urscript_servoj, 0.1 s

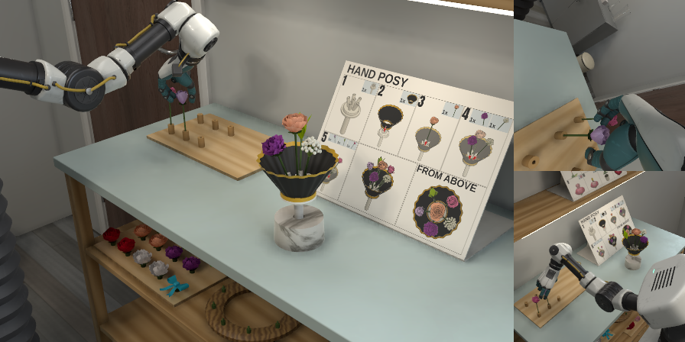R joints 59 2 55 45 -104 -104, 638 -129 129, 35 14 -93, -35 94 1, 43, tips 15 18 124, 24 76 125, 6 76 125, -10 40 66, -21 39 59. Torso joints 398. Base. Camera -350 -1436 702, 62 65 -44, 71 -70 -5
servoj([1.0332, 0.0374, 0.9571, 0.7879, -1.8134, -1.8191])
rq_move(139)
set_thumb([0.015, 0.018, 0.124])
set_index([0.024, 0.076, 0.125])
set_middle([0.006, 0.076, 0.125])
set_ring([-0.010, 0.040, 0.066])
set_little([-0.021, 0.039, 0.059])
set_torso([0.398])
set_base([0.000, 0.000, 0.0000])

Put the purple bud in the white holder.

servoj([1.0169, 0.0353, 0.9239, 0.7782, -1.7759, -1.8551])
rq_move(140)
set_index([0.024, 0.077, 0.125])
set_ring([-0.010, 0.040, 0.065])
set_little([-0.022, 0.039, 0.059])
set_base([0.000, 0.000, 0.0001])
